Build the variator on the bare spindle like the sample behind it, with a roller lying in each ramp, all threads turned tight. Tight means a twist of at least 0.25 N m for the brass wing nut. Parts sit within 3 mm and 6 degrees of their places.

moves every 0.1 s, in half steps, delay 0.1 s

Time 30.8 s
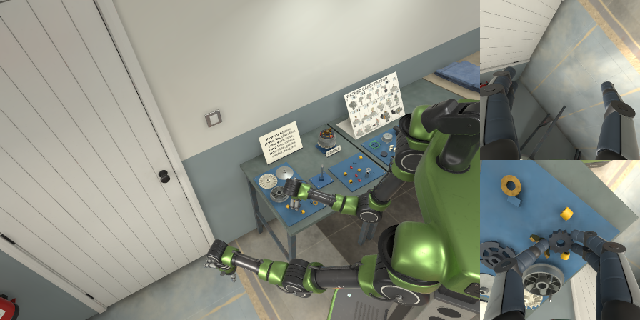C545 R530831481500600500458499409033t500474645i512524646m488524647e602786431 L427833391457588520580548463126t500575645i512426647m488426647e515763350

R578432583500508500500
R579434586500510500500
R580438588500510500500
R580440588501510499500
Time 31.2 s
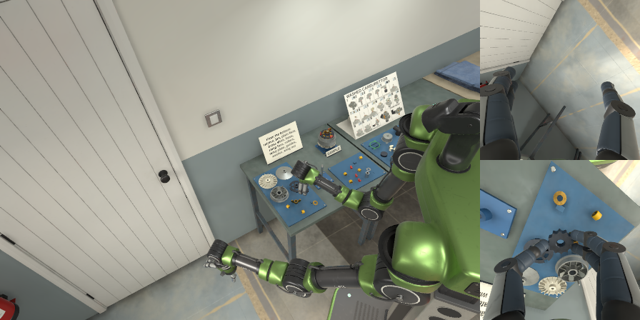C545 R544819496499600499454499411033t500474645i512524646m488524647e605786434 L427833391457588520580548463126t500575645i512426647m488426647e515763350

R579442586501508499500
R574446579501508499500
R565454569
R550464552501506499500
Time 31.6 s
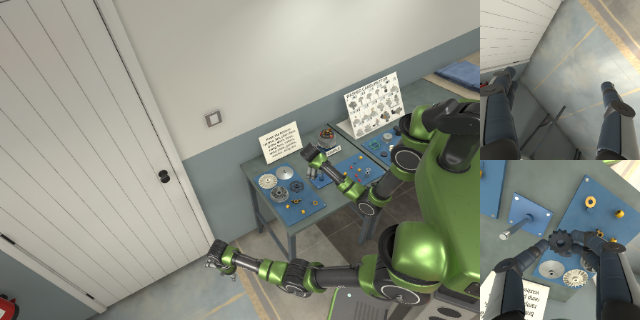C545 R557809511499600499449499414033t500474645i512524646m488524647e605785440 L427833391457588520580548463126t500575645i512426647m488426647e515763350

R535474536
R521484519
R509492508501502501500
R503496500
